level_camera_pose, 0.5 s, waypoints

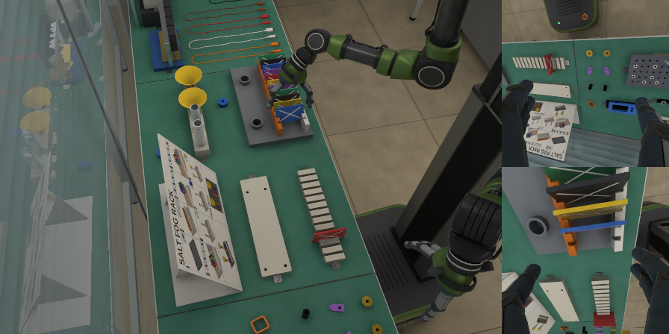R 128 1150 1035, -3 98 -22, 99 6 14, 118, tips 0 -68 145, 12 67 146, -12 67 147. L 354 927 343, -18 96 22, 5 23 -97, 126, tips 0 75 145, 12 -74 147, -12 -74 147. Base. Camera 1299, 0 83 56, 100 0 0
R532787509497598478599506514118t500500500i500500500m500500500 L589732336482596522505523403126t500500500i500500500m500500500 B500500500

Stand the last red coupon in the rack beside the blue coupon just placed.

R530786457457583463583552521117i500499500
